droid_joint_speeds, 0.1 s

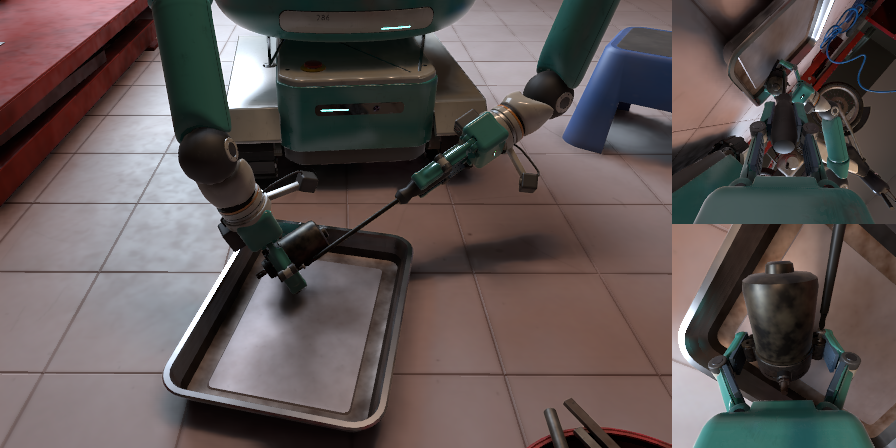R joints 14 94 48 0 46 58, 549 -144 30, -13 37 -92, 94 34 0, 85. L joints 23 79 93 84 47 121, 510 67 148, 31 -85 -43, 59 -18 79, 22. Torso joints 18. Camera 1184 -122 566, -81 7 -58, 9 100 0

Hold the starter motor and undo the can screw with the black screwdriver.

[0.00, 0.00, 0.00, 0.00, 0.00, 0.00, 0.21, 0.06, 0.04, -0.06, -0.05, 0.09, -1.79, 1.00, 0.000]
